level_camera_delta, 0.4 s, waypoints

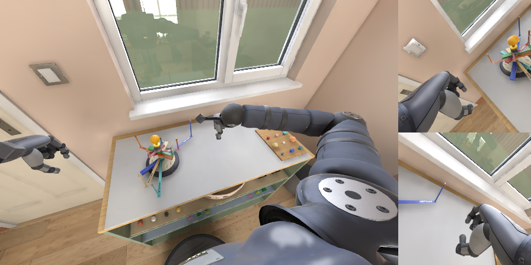R 82 451 435, 0 100 2, -8 -2 100, 17, tips 17 24 107, 17 68 108, 7 44 74, -10 40 66, -21 39 59. L -423 353 216, 0 100 2, 11 2 -99, 20, tips 15 -22 125, 15 -72 126, 6 -43 74, -10 -40 66, -21 -39 60. Base. Head -26 46. Camera 623, 0 72 70, 100 0 0

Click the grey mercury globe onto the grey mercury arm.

R645538515500546500496t500504499i500497499m500500500r500500500l501500500 L500500500500500500501t500501500i500500500m500500500r500500500l500500500 E499500
